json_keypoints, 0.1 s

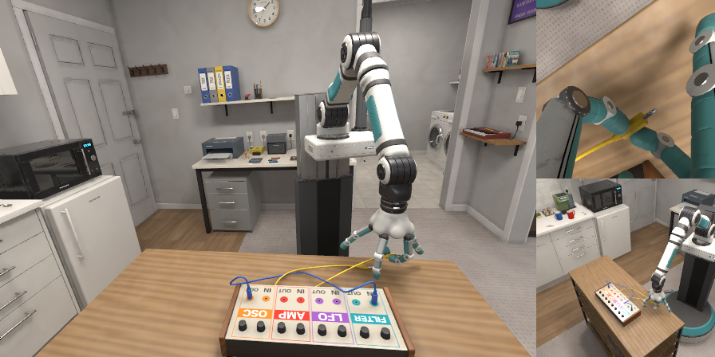R 626 -42 52, 0 0 -100, 98 -20 0, 53, tips 0 -9 131, 95 -31 143, 6 12 132, -48 66 144, -112 -36 129. Base. Camera 1172 -397 505, -94 7 -33, 10 99 -7
{"arm": {"points": [625.7, -41.9, 172.2, 589.8, -34.1, 52.2, 661.5, -49.1, 52.2], "thumb": [0.0, -9.1, 131.2], "index": [94.8, -31.1, 143.2], "middle": [5.5, 11.6, 132.2], "ring": [-48.1, 66.4, 143.7], "little": [-111.7, -36.3, 129.1]}, "base": [0.0, 0.0, 0.000]}

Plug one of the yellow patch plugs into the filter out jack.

{"arm": {"points": [625.6, -41.9, 172.3, 590.9, -34.3, 52.3, 660.4, -48.8, 52.3], "thumb": [0.0, 2.1, 121.0], "index": [99.8, -32.4, 139.8], "middle": [0.4, -3.2, 121.2], "ring": [-57.1, 78.4, 138.7], "little": [-111.5, -36.4, 129.7]}}
